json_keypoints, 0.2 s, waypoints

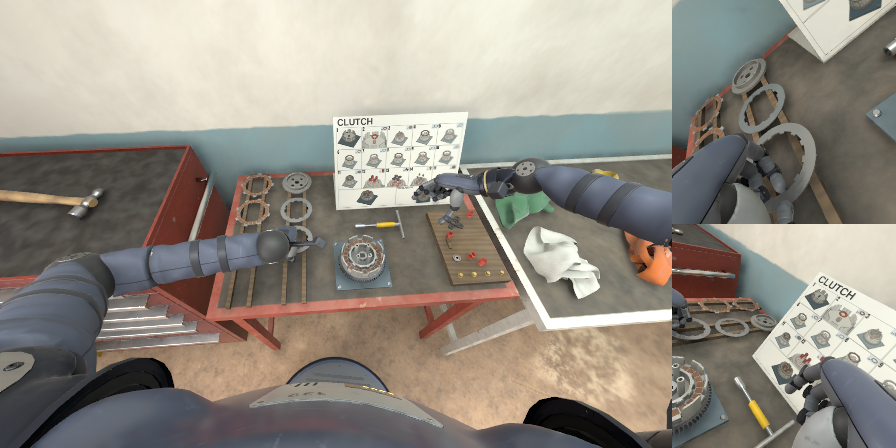R 555 -210 968, -14 34 -93, 72 68 14, 54, tips 15 0 124, 15 94 125, 6 44 74, -10 40 66, -21 39 60. L 464 163 829, -5 0 -100, -99 -15 5, 2, tips 17 -34 106, 18 -58 108, 7 -44 69, -10 -41 61, -22 -40 56. Base. Camera 122 6 1475, 58 5 -82, 8 -100 0
{"right": {"points": [571.2, -249.9, 1080.0, 528.0, -235.0, 963.0, 581.0, -184.3, 973.4], "thumb": [15.2, 0.0, 123.8], "index": [15.3, 94.4, 125.2], "middle": [6.2, 43.8, 74.1], "ring": [-9.5, 40.0, 65.5], "little": [-21.5, 39.2, 59.5]}, "left": {"points": [470.3, 163.1, 948.9, 453.0, 160.9, 829.7, 475.0, 164.3, 828.5], "thumb": [17.1, -33.8, 105.9], "index": [18.2, -58.4, 108.3], "middle": [6.6, -43.8, 69.2], "ring": [-9.9, -41.1, 61.4], "little": [-21.7, -40.2, 56.1]}, "base": [0.0, 0.0, 0.000]}

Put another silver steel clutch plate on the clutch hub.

{"right": {"points": [571.3, -249.7, 1079.9, 528.2, -234.7, 963.0, 581.0, -184.2, 973.3], "thumb": [15.2, 0.3, 123.7], "middle": [6.2, 43.1, 73.5], "ring": [-9.5, 39.9, 65.5], "little": [-20.8, 38.8, 59.6]}, "left": {"points": [469.7, 158.1, 973.8, 453.7, 156.0, 854.5, 473.4, 159.1, 853.4], "thumb": [17.2, -35.4, 104.8], "index": [18.7, -54.0, 105.9], "middle": [6.6, -43.8, 69.4], "ring": [-10.1, -40.5, 61.2], "little": [-21.4, -40.2, 56.3]}}
